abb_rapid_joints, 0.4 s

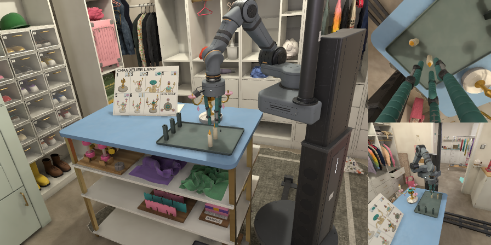R joints 14 -94 33 109 -12 45 130, 275 317 91, 1 1 -100, 87 49 1, 33. Torso joints 796. Base. Camera -483 1107 599, 71 -57 -41, -65 -75 -9
MoveAbsJ [13.8,-94.0,32.7,108.5,-12.1,44.6,129.6], vmax, fine, tool0;
g_MoveTo 33.4;
Set_torso [795.7];
Set_base [0.0,0.0,0.0];

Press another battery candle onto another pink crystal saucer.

MoveAbsJ [15.5,-95.6,40.5,109.1,-9.4,34.5,132.5], vmax, fine, tool0;
Set_base [-0.1,0.1,0.0];
